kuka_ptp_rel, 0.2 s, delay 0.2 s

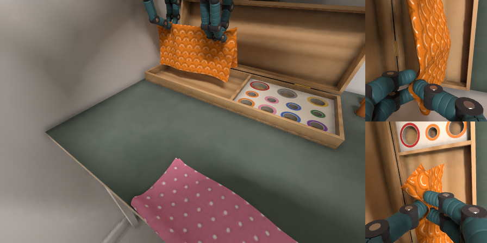R joints 111 18 -100 56 88 -73 -87, 622 0 167, 34 -20 -92, -80 45 -39, 0, tips 0 -7 147, 12 5 148, -12 6 148. L joints 73 25 -19 59 42 -89 -4, 685 149 163, 34 -18 -93, -81 45 -38, 0, tips 0 -7 142, 12 -19 145, -12 -18 145. Torso joints 467. Base. Head 10 42. Camera 190 15 263, 73 13 -67, 18 -98 0

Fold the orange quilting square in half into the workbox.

R: PTP_REL {A1 -0.15, A2 0.01, A3 -0.96, A4 0.11, A5 -2.00, A6 1.13, A7 0.12}
R: GRIP(0.1)
L: PTP_REL {A1 -0.51, A2 -0.48, A3 0.11, A4 0.08, A5 -0.96, A6 2.40, A7 0.84}
L: GRIP(0.2)
